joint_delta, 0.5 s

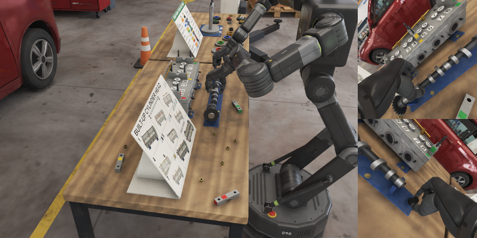R joints 82 63 -121 110 25 -35 76, 431 -282 54, 0 1 -100, 98 20 1, 8, tips 15 29 124, 16 60 125, 6 44 71, -10 40 63, -21 39 56. L joints 65 37 -91 117 29 -76 79, 426 79 111, 0 0 -100, -99 14 0, 27, tips 15 -17 124, 15 -76 125, 6 -44 74, -10 -40 66, -21 -39 59. Torso joints 376. Base. Camera 329 1465 860, 16 -82 -55, -98 -18 -1

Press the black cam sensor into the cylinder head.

R569529498549586465438492t501514496i502487496m500500494r500501495l500501496 Lt500500500i500500500m500500499r500500500l500500499 B500500500
